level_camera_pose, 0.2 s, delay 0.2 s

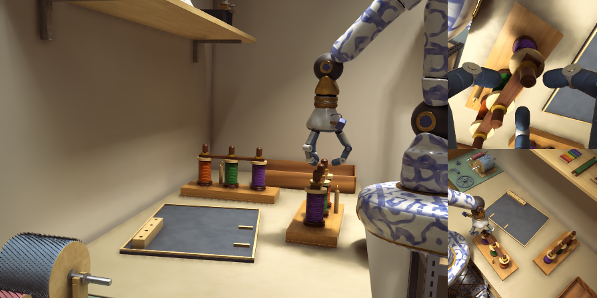R 262 206 1176, -2 100 0, -96 -2 29, 49, tips 0 -33 133, 28 16 134, -28 17 134. Base. Camera 1189, 0 14 99, 100 -2 0
R566551544498600500404498529049t500500500i500500500m500500500 B500500500

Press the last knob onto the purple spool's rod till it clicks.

R568549543500600500404500529049
